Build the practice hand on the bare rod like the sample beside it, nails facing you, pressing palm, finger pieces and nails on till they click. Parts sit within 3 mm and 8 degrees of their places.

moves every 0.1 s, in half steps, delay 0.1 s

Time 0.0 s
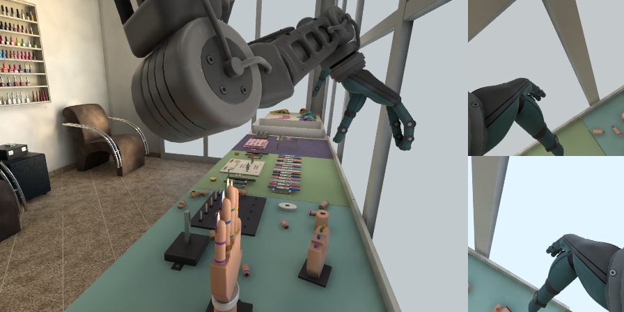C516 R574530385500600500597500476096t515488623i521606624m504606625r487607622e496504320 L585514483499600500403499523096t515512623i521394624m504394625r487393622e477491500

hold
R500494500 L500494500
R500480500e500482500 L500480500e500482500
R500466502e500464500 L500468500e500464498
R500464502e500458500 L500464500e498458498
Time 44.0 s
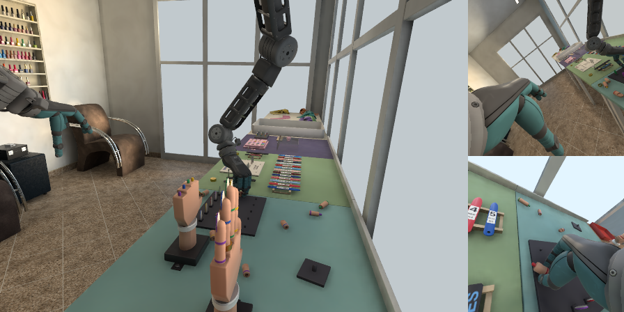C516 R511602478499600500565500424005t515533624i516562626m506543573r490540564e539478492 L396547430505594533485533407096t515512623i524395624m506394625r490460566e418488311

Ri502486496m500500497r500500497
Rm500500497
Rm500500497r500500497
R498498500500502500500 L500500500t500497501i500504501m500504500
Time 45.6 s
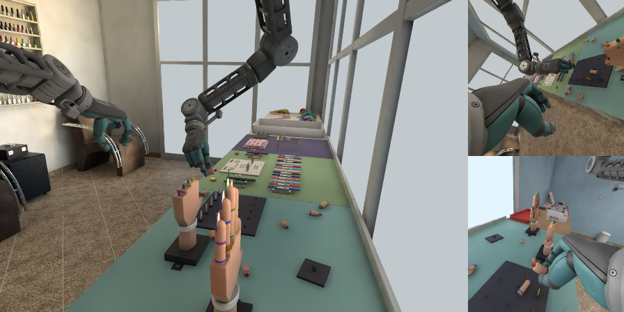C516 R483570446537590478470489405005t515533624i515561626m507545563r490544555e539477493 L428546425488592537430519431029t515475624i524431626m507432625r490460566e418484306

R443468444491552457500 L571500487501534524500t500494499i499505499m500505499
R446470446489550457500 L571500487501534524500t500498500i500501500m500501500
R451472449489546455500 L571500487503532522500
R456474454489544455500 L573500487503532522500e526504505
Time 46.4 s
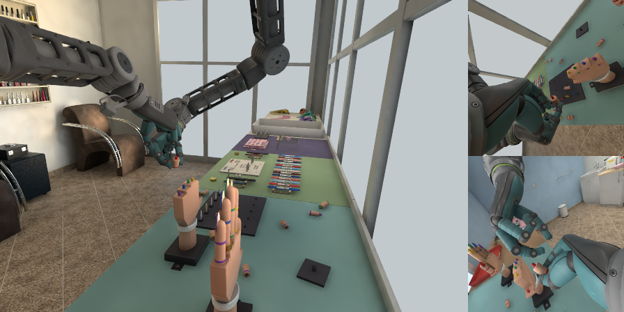C516 R464558425554556437420512442005t515533624i515561626m507545563r490544555e532485487 L459546420477585548404489475024t515473624i524434626m506434625r490460566e426485307

L543500493501520514500
R500500500500500500500 L531500493500514510500
L518500498499508506500
L506500499
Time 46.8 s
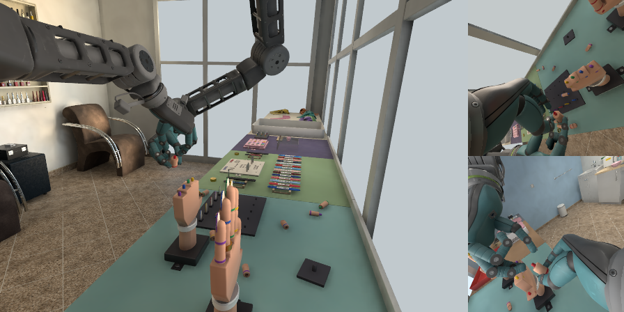C516 R464558425554555436419513442005t515533624i515561626m507545563r490544555e532485487 L468546418476582552403480488024t515473624i524434626m506434625r490460566e430486309

hold
hold
L496516501500500498500
L494530501
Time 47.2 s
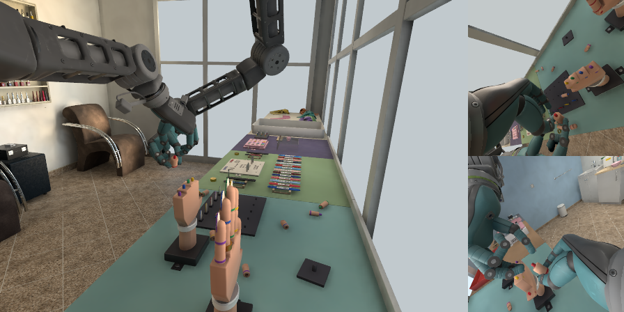C516 R464558425554555436419513442005t515533624i515561626m507545563r490544555e532485487 L468546418476582552403479488024t515473624i524434626m506434625r490460566e430486309

L493534506500500498500
L494530509t500495500i500506500m500505500
L496518509
Lt500495500i500506500m500505500
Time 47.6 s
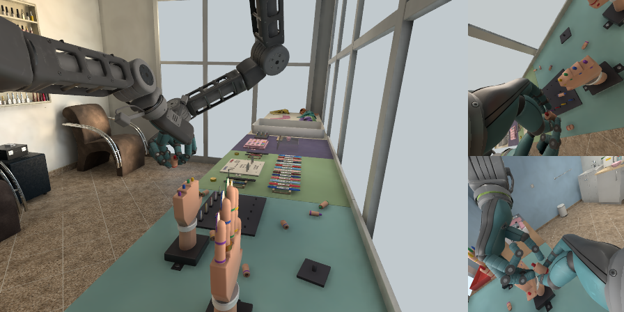C516 R464558425554555436419513442005t515533624i515561626m507545563r490544555e532485487 L467553420477583551403480488020t515471625i524436626m506436626r490460566e428488312

L500502500t500495500i500506500m500505500
Lt500500499i500501500m500505500
Lt500497499i500503499m500502499
Lt501492497i499504498m500503498r500500498
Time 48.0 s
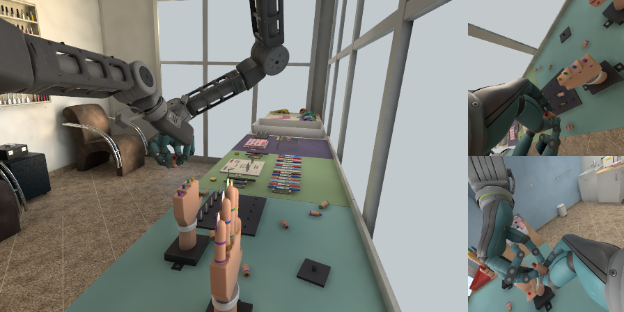C516 R464558425554555436419513442005t515533624i515561626m507545563r490544555e532485487 L467554420477583551403480489014t515469625i524440626m506440626r490460566e428489312

Rt502508498i502490497 Lt501489497i499505498r500500497
Rt500503499i500497499 Lm500503498
R500498502t500499500i500501500 Lm500504498r500500497
R498498502t500497500i500503500 Li499505498r500500497
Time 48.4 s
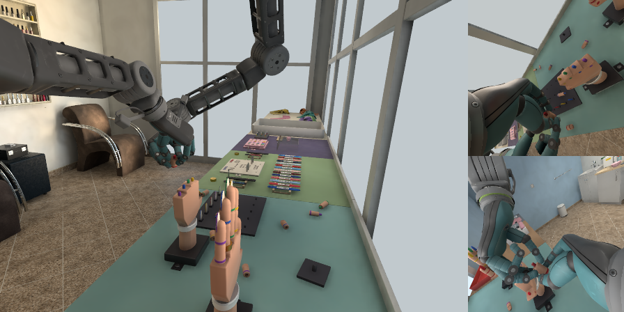C516 R464558425554555436419513442006t515532624i515562626m507545563r490544555e532485487 L467554420477583551403480489012t515467624i524440625m506440625r490460563e427489312

R495496505t500499500i500500499 L502498498500500498500
R480482523502502502500t500498500i500501500 L510486490491500496500r500499497e514498497
R468474543509508504500t500495500i500506500m500500502r500499502 L523480483480500492500
R475492565529520510500t500494500m500497504r500497506 L543500489462502483500t501490497r500499497
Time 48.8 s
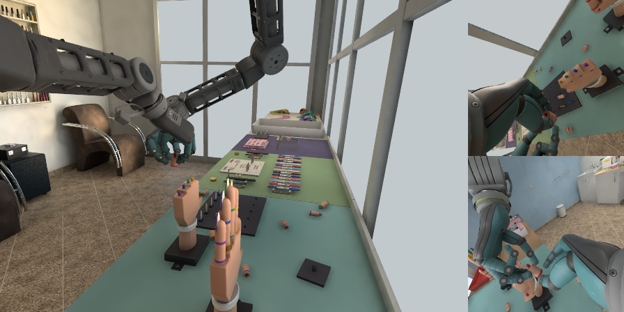C516 R461555428553556436419513444009t515530624i515564626m507545563r490544555e531484488 L468552418479586547402482489012t515467624i524440625m507440625r490459559e428488312

R489520576548532515500i500504500m500499507r500497507e553456530 L556528496448504476500m499505498
R504548579557538519500m500500506r500498507 L559546500446504475500t501489497i499506499r500499498
R511568573557540521500m500501506r500500505 L548552494450504478500t502488497m500506498e505534583
R517576560551536520500m499500505r500500503 L524544487466502485500i499507498r500499499e475526556
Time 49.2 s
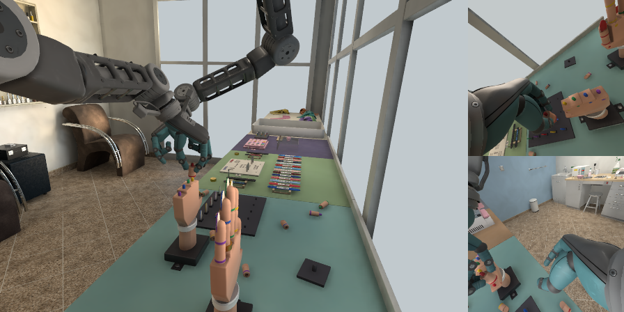C516 R458562445531581451406518471016t515525624i515570626m507543570r490540563e540477493 L480559416496599514400496496012t515467624i524440626m506440625r490458557e436494324

R515574552547532519500m499500502r500500502e552510456 L503534485482500492500r500499499e466514525
R515578544544530517500m500500502e554532423 L499524484491500496500e473506510
R516584538544530515500e548546396 L500512490
R515586534544530515500e537554372
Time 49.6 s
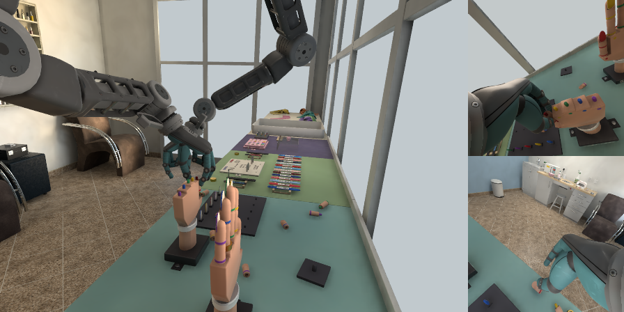C516 R461579457510597477401510499016t515525624i515570626m506543574r490540566e552478484 L482566412501600501400501497012t515467624i524441625m507440625r490457556e430498332

R515580523535524513500e519552365
R515574511526518509500e501544377
R509550504517512505500e493528418
Re496512462
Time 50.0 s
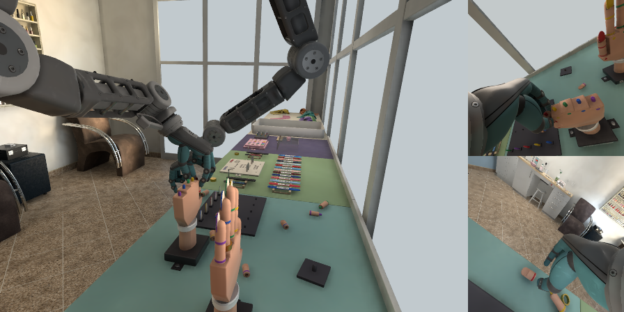C516 R463595463499600499401499517016t515525624i515570626m507543574r490540566e556488459 L482566412501600501400501497012t515467624i524441625m507440625r490457556e430498332

hold
hold
hold
hold
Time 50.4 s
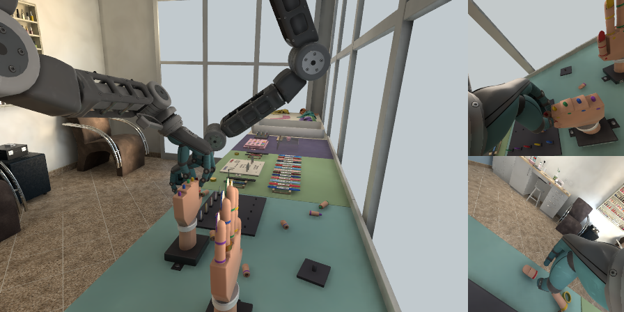C516 R463596463499600501402499518016t515525624i515570626m507543574r490540566e556490455 L482566412501600501400501497012t515467624i524441625m507440625r490457556e430498332

R500514490 L500504498500500502500
R500528482500500498500 L499506496
R498534482 L499508494500500502500
R498530492t500504500i500494499 L500508498
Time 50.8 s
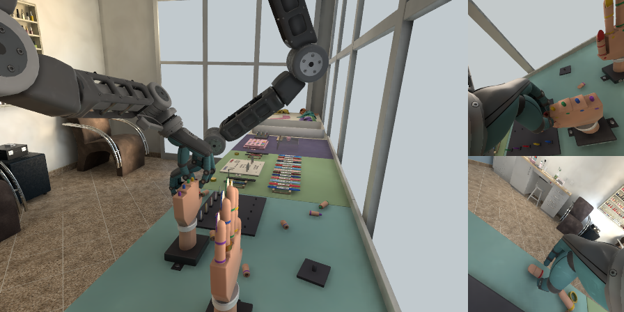C516 R463600460500600501402500518016t515525624i515570626m507543574r490540566e554491452 L482567411500600501400500497012t515467624i524441625m507440625r490457556e430498332

R500520498 L500510500
Rt500504500i500494500 L500510500
R500502500t500504500i500496500
Ri500496500
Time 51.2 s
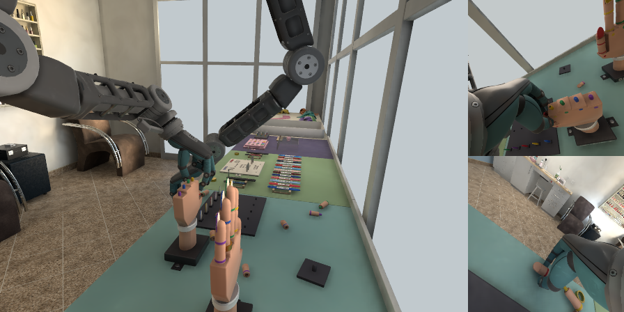C516 R463604460500600501402500518009t515529624i515564625m507543574r490540566e551493451 L482568411500600501400500497011t515467624i524441625m507440625r490457556e430498332

Rt500503500i500495500
Rt500499500i500497500
Rt500504499i500496499m500500499 Lt502485495i498508497m499507497
Rt501509498i502492497m500500497r500500497 L498506498502500500500t503478492i497511496m499510495
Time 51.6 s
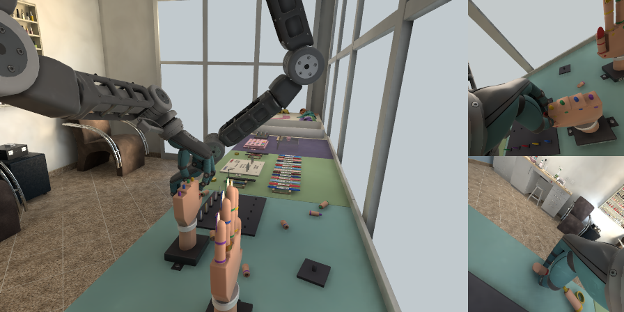C516 R463604460500600501402500518007t515530624i515561626m507543574r490540566e551493451 L482568411500600501400500497011t515467624i524441625m507440625r490457556e430498332

Rt501514496i502489496 L498506498504500497500t503477491m499511495
Rm500500497r500500497 L497506496t503476491i497512496
Rt501511497i501491497m500500497r500500497 L495508497
Rt501507498i501494498m500500497 L493514497
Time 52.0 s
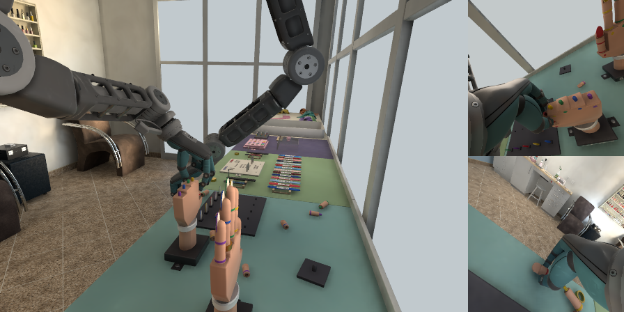C516 R463604460500600501402500518005t515532624i516560625m507543571r490540563e551493451 L482568411502600503400502497011t515466624i523441625m506441625r490457556e429498331

Rm500500497r500500497 L491520498
Rm500500497r500501497 L489526496
Rt501506499i500495499m500500497 L489528494
L489526494
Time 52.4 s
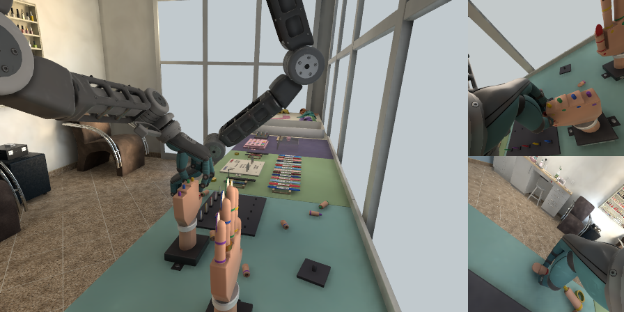C516 R463604460500600501402500518005t515531624i516560625m507544567r490541559e551493451 L482570411502600503400502497010t515466624i523440626m506440625r490457556e429498332

Rm500501499r500501499 L489518496
Rr500501500 L493512497
L498506498
L498506500
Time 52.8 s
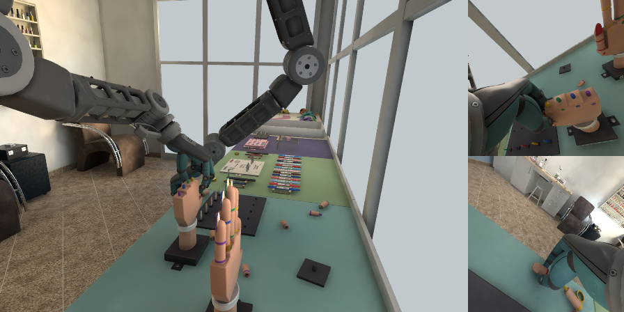C516 R463604460500600501402500518006t515531624i516560625m507544566r490542558e551493451 L482570411502600503400502497010t515465624i523440626m506440625r490457556e429498332

Rt501508498i501493498 L498506500
Rt501509498m500500499r500500499
Rm500500498r500501498
R498496500
R498476498494494493500 L496506499
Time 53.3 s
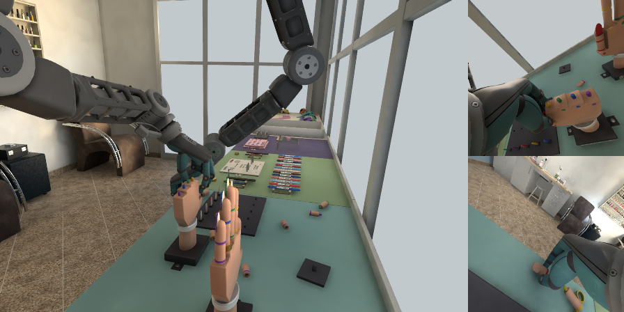C516 R463604460500600501402500518006t515532624i516560625m507545564r490543557e551493451 L482570411502600503400502497010t515465624i523440626m506440625r490457556e429498332

R495452495489486486500t501505498i501495498
R493440487480472473500t501506498m500500501r500499501
R495444468471462461500t501507498i501493498e454468634 Lt502483494i499510496m500509496
R500450461468456454500t501509498i501492498m499500500e432480604 Lt501494498i500503499m500503499
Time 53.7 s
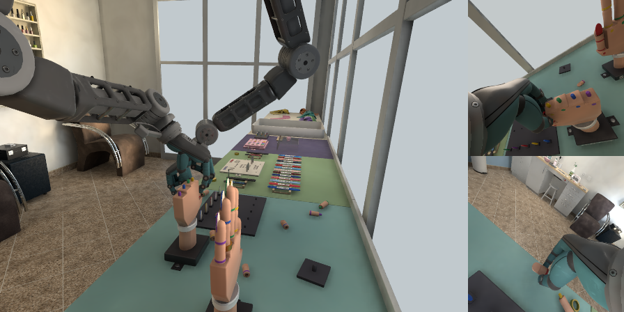C516 R462593457515598492401515502006t515531624i516561625m507545564r490543557e551488467 L482570411502600503400502497010t515465624i523440626m506440625r490457556e429498332

R499454445464454452500t501510497i501490497r500501499 L496504499t500501500i500499500m500499500
R494456442464454452500t501511497i502489497m500500499 L496502499t500503500i499497500m500497500
R494458440464454452500t501512496i502488496 L496498499t500501500i499499500m500499500
R493460436464454454500m500501499r500500499 L496478499501502504500t500503500i499498500m500498500
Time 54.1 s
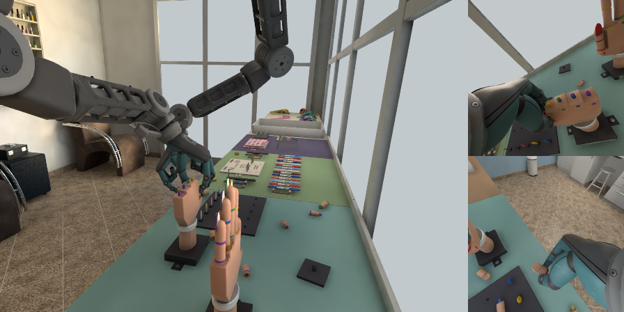C516 R463583445553583480418544464005t515532624i516560625m506545564r490543556e535487483 L482570411501600503400501497015t515467624i524437626m506437625r490457556e429498332

R492462434466454454500 L494458501504504507500t500504500i500496500m500497500r500501502
R494462430466456454500 L490452510512508520500t500505500i500497499m500497499r500502506
R494462432469458457500 L484460520521514532500m500498500r500502508e502500500
R498466441474466465500 L479472527524518538500t500502501i500500499r500502506
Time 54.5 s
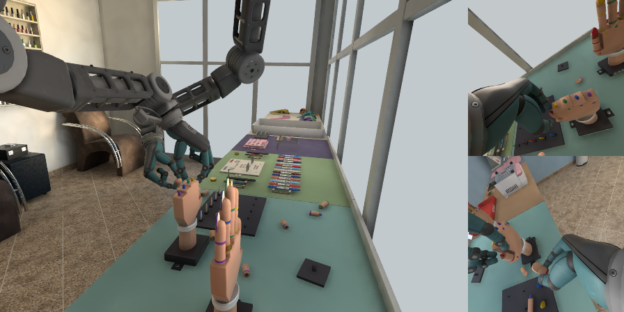C516 R464574431582555485453552429005t515532624i516560625m506545563r490543556e512492479 L479562413490599510400490501023t515471624i523433626m506434625r490459559e428497331

R499472455480476473500 L473484528522516536500i500501500r500501504
R499482476491486486500 L470490525516512529500r500500503
L472490520512508518500
R500500500500500500500 L482494512506504507500
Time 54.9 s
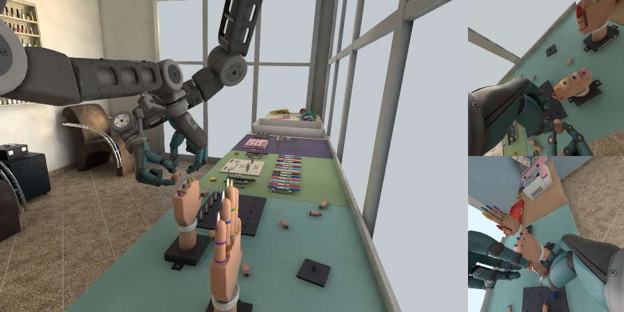C516 R464568423592540494473549417005t515532624i516560625m506545563r490543556e498494471 L472558419469592526406466509024t515473625i523434625m506433625r490460565e427498333

hold
hold
hold
L497514495499500504500
L494526491496502509500
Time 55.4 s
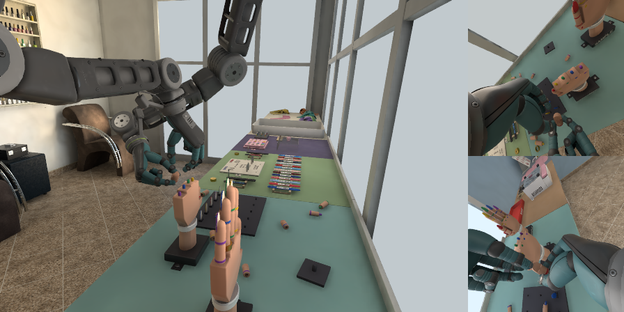C516 R464569423592540494473549417005t515532624i516560625m506545563r490543556e498494471 L471557420468591527407464509024t515473625i523434625m506433625r490460566e425498333

L493530495
L492526502499500504500t500494500i500505500m500505500
L494518501
L498508500t500494500i500505500m500505500
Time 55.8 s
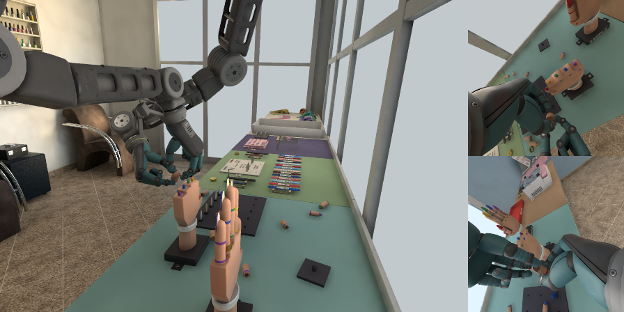C516 R464569423591540494473549417005t515532624i516560625m506545563r490543556e498494471 L469563419464589526409460511022t515472625i523435625m506434625r490460566e425499334

Lt500494500i500505500m500505500
Lt500495500i500505500m500505500
Lt500495500i500505500m500505500
Lt500499500m500501500
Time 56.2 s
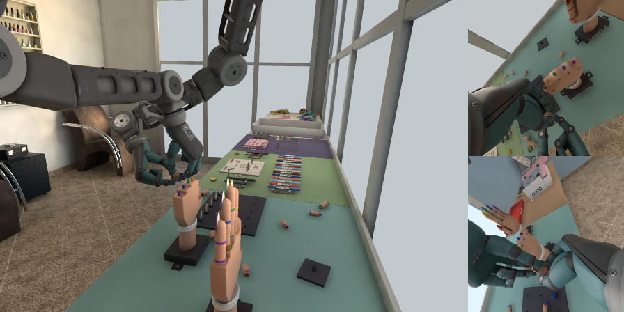C516 R464569423591540494473549417005t515532624i516560625m506545563r490543556e498494471 L469564419463589526409460511008t515465625i524441626m506441626r490460566e425499334

Lt500494498i500502499m500502499r500500499
Rt501508498i501492498 Lt501488496i499504498m500504497r500500497
Rt501504499i501495499 Lt501485495i499505498m500506497
R498500500t500502500i500498500 Li499506498r500500497
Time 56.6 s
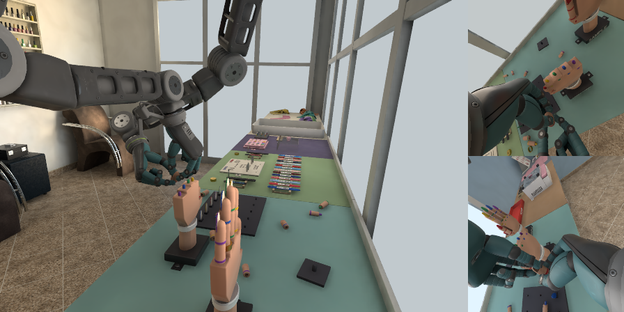C516 R464569423591540494473549417005t515532624i516560625m506545563r490543556e498494471 L469564419463589526409460511006t515463625i524442626m506442626r490460565e425499334

Rt500499500i500501500 Li499507497m499507497r500500497
R498500500t500497500i500503500
R494498501t500501499i500499499 L502496500r500500497
R472488504498502502500t500499500i500501500 L509484492493498495500
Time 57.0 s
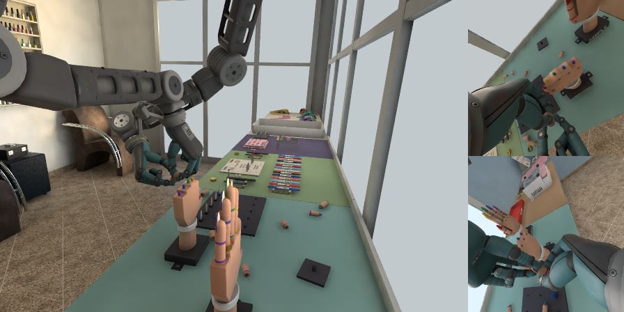C516 R464569423592540494473549417008t515530624i516562626m506545563r490543556e498494471 L469564419463589526409460511004t515462625i524443625m506442625r490459561e425499334

R454478505493506508500t500497500i500504500m500500502r500499502 L516472487485496489500i498506498r500499497
R466482511483516524500m500498503r500498504 L525466491474492481500e531502514
R493490516474530540500m500499503r500499505 L536468497462486473500
R523500524473538548500t500498500m500498505r500499505 L546472503455484469500r500499498
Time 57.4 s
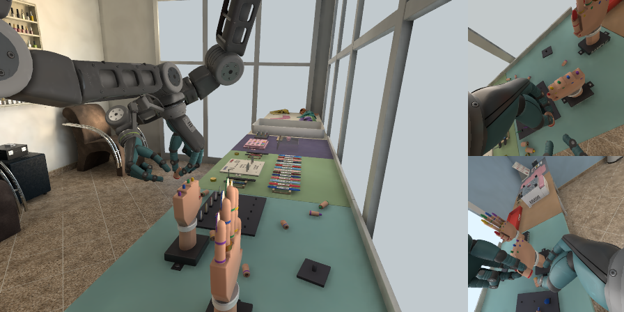C516 R456565424587547486464541416012t515528624i516565626m506545565r490542558e498493472 L471559416470594514406468512004t515462624i524443625m506443625r490459558e428499335

R536506525478542554500i500501500m500498505r500499505 L542478504452484467500e534506554
R546514525487546554500m500498505r500499505 L533490499457486470500e503508553
R556518525496550552500i499501500m500499503 L522500496464488475500e478508543
R564522523506552548500m500500502 L508514488476492484500e468506523
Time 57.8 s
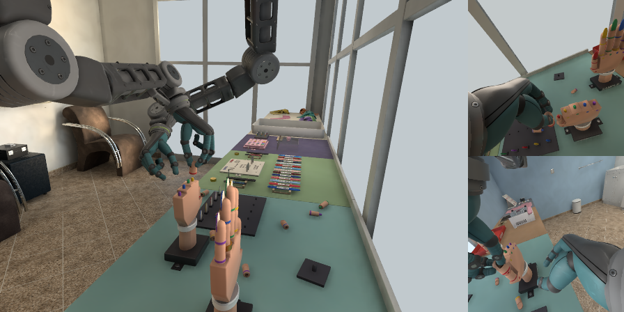C516 R461567428554571455430508429013t515526624i516567626m506542570r490540564e528491478 L482555416494598480400495507005t515462624i524443625m506443625r490458556e434500346

R570526524515554544500m500501502 L501522484488496492500e467504507
R572530522524554538500 L497516486e477502499
R572532522535554531500
R572536520543552522500m500501501
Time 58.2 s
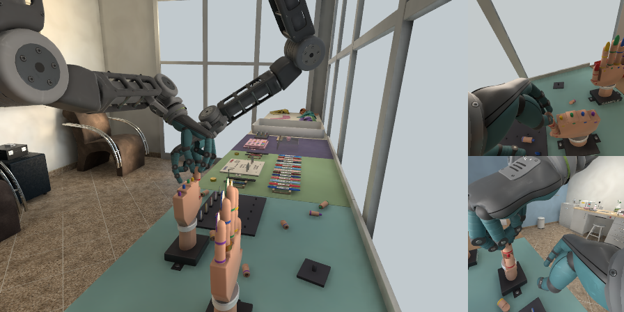C516 R474573434508587451409486460014t515526624i515568626m506542573r490540566e560480473 L483557412502595468400503503005t515462624i524443625m506443625r490458556e428501349

R569538516550550512500m500501501e575460427
R564542515556546503500m500501501e555474413
R558544512558542494500e537490392
R550546512556536484500e515504413
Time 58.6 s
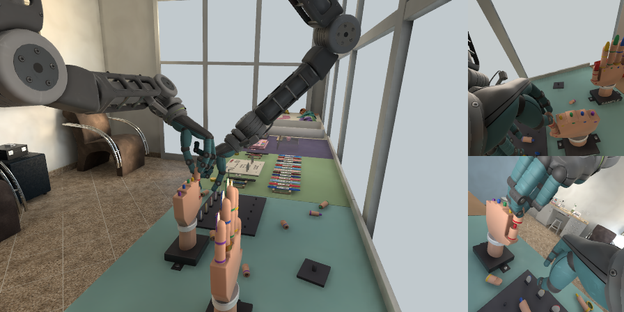C516 R487581440486598486402484490014t515526624i515568626m507543574r490540566e576471458 L483557412502595468400503503005t515462624i524443625m506443625r490458556e428501349

R539546510553532481500e494518434
R527546511543522481500
R513542505527514484500 L500500500
R503526504514506491500
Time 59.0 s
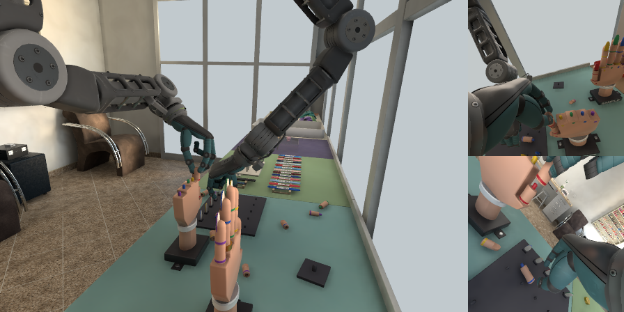C516 R496591445499597526400497509015t515526624i515568626m507543574r490540566e576474442 L483558412502595468400503503005t515462624i524443625m506443625r490458556e428502349

R500508502505502497500
hold
hold
R498500498
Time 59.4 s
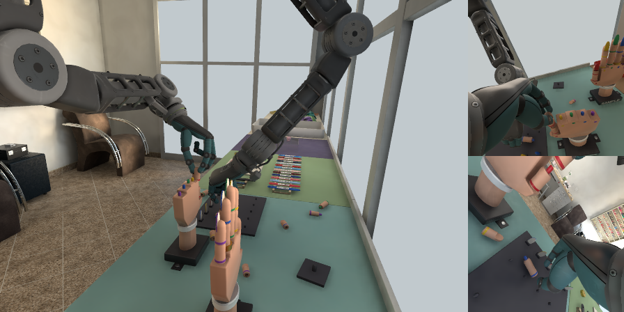C516 R497594445504595532401500512015t515526624i515568626m507543574r490540566e574477439 L483558412502595469400503503005t515462624i524443625m506443625r490458556e428502349

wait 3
R498500498
hold
R500500500
hold
R502508498 L500502500500500498500
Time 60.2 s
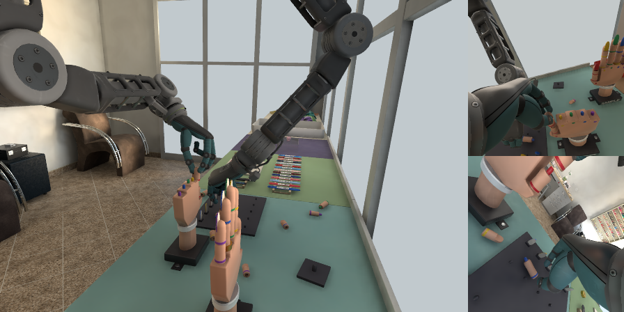C516 R497594445504595532401500512015t515526624i515568626m507543574r490540566e574477438 L483558412502595469400503503005t515462624i524443625m506443625r490458556e428502349

R501522494 L498504498498500492500
R500532492498498500500 L495504497500500492500
R500532498 L496506499501500496500
R501526504t500504501i501494500 L500508500500500498500
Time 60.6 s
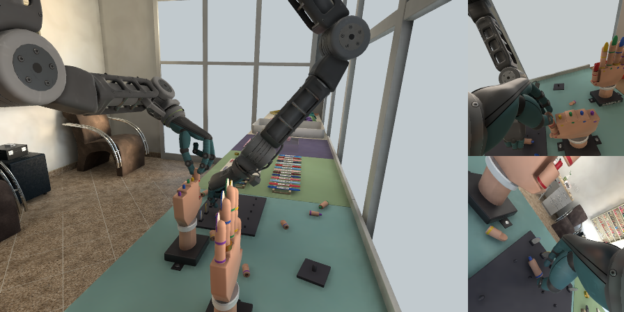C516 R497598444504595532401500512015t515526624i515568626m507543574r490540566e572479438 L482558412506595468400507503005t515462624i524443625m506443625r490458556e428502349

R501516504 L500510500
Rt500504500i501494500 L500506500
Rt500506500i500493500 L500504500
Rt500507499
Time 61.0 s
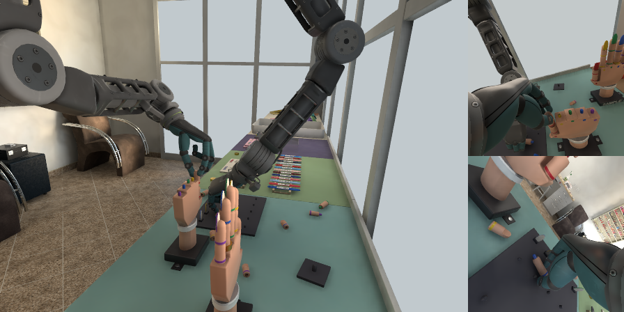C516 R497602445504595531401500512011t515528625i515565626m507544574r490540566e570481438 L482560412507595468400508503004t515462624i524443625m506443625r490458556e428501349

Ri501492500
Ri501492499
Rt501505499i502490497 L500504498502500502500t501482493i498510497m500509496r500499500
Rt501510497i502486495m500500497r500500497 L501506496507500503500t502477490i498512496m500511495
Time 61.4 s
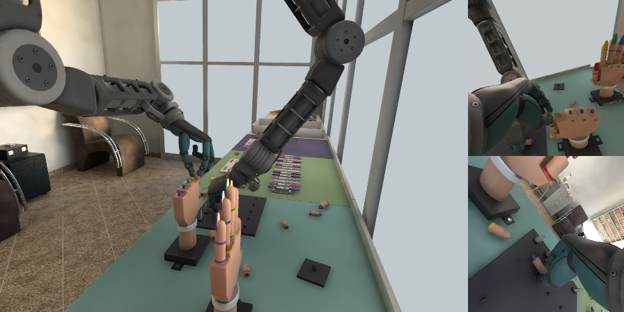C516 R496601444503595531401499512005t515533625i515562627m506544574r490540566e570481438 L482560412507595468400508503004t515462624i524443625m506443625r490458556e428502349

Rt501514496i503483494 L501508494507502503500i497513495
Rm500500497r500500497 L499508494t502477490m500512494
Rt502514496m500500497r500500497 L495512495
Rm500500497 L493518495
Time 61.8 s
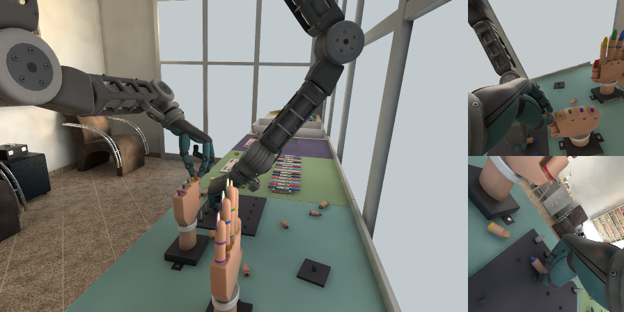C516 R496602445503595531401499511002t514534624i515560626m507544571r490541563e570481438 L482560412506596472400507504004t515462624i524443625m506442625r490457556e427501348

Rm500500497r500500497 L492522493
L490526492
Rm500500497r500501497 L488528492t503477490i498512495
R506504499 L491522494
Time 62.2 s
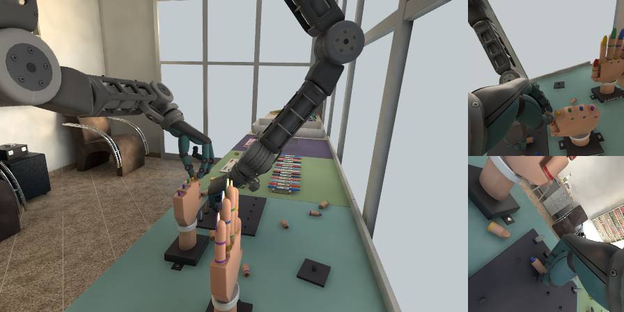C516 R496602445503595531401499511002t515534624i515560626m507544568r490541559e570481438 L482562412506596472400508504004t515461624i523443625m507441625r490457556e427501348

L493518495
Rm500500497r500501498 L497510496
L498506498
hold
